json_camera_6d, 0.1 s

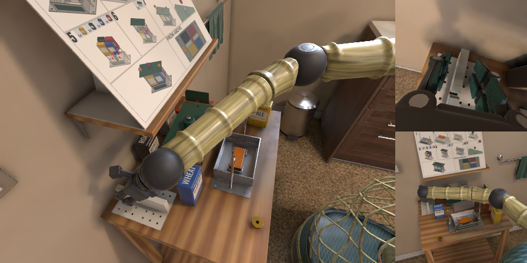R -202 172 577, -56 40 72, 34 -69 64, 45. Camera 581, -7 -70 -71
{"arm": {"position": [-0.202, 0.172, 0.577], "rotation": [-0.756, -0.605, -0.249, 0.337, -0.687, 0.644], "gripper": 0.045}}

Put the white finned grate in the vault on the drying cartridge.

{"arm": {"position": [-0.202, 0.172, 0.578], "rotation": [-0.757, -0.604, -0.249, 0.337, -0.687, 0.644], "gripper": 0.009}}
